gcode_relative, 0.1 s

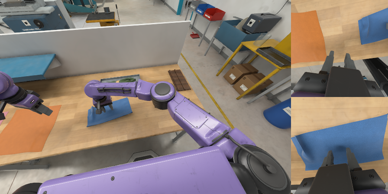R 468 182 42, 0 0 -100, 17 -98 0, 40. L 421 443 184, 0 0 -100, -34 -94 0, 34. Base. Head -10 55. Camera 121 -12 620, 56 -10 -82, -17 -98 0

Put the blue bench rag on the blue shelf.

T1 G91 G1 X0.2 Y0.1 Z-6.8
